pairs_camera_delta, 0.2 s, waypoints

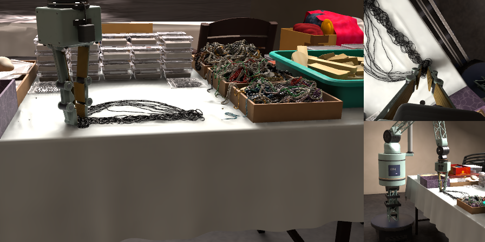R -246 -19 1054, -1 95 31, -58 25 -78, 20. Camera 1052, 1 -95 -31

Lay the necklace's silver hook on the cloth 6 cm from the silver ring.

position x=-1 y=+3 z=+0 rotation rx=-0.3 ry=-0.1 rz=+0.3 grip=-10
